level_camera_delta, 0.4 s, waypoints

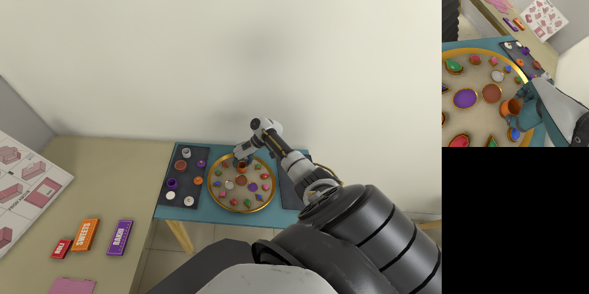R 93 727 498, 0 100 0, -98 0 -18, 22, tips 15 21 124, 15 70 125, 7 45 63, -10 43 56, -22 42 51. Base. Head -36 50. Camera 1547, 0 77 64, 100 0 0

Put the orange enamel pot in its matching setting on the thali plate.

R499508499501499500485t501515497i502486496m500500500r500500500l500500500 B500500500
